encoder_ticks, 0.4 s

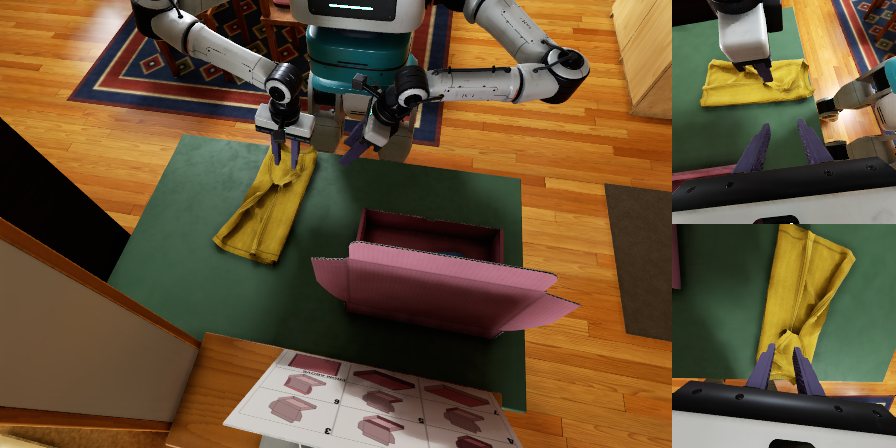R joints 102 27 -109 109 -86 83 80, 405 -123 107, 1 -15 -99, 0 -99 15, 33. L joints 80 45 -82 120 93 -65 -17, 378 35 149, -1 -51 -86, -100 -1 1, 50. Torso joints 326. Base. Camera 986 180 903, -46 -15 -87, -22 97 -5
3206,2357,813,3289,1066,2989,2956,33,2953,2565,1119,3417,3108,1304,1854,50,326,0,0,2048

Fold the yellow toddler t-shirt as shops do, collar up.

3202,2407,815,3244,1045,2967,2875,33,2953,2565,1119,3417,3108,1304,1855,50,326,0,0,2048
